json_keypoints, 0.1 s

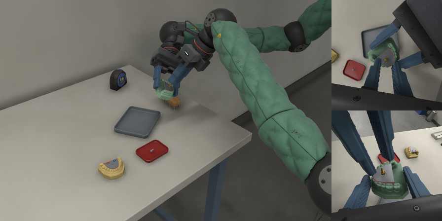R 781 -59 126, -2 85 -52, 79 33 52, 60. L 752 -57 163, 55 -1 -83, -48 -82 -31, 22. Camera 676 803 629, 10 -82 -56, -99 -13 2
{"right": {"points": [783.4, -161.5, 187.9, 750.0, -72.3, 104.7, 812.9, -45.7, 146.4]}, "left": {"points": [686.1, -55.7, 263.1, 742.2, -73.8, 156.6, 762.5, -39.7, 169.6]}}

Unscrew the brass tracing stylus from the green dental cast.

{"right": {"points": [783.6, -161.3, 188.0, 754.1, -70.4, 107.4, 809.2, -47.1, 144.0]}, "left": {"points": [691.7, -54.6, 252.5, 750.6, -69.2, 147.6, 766.7, -41.9, 158.2]}}
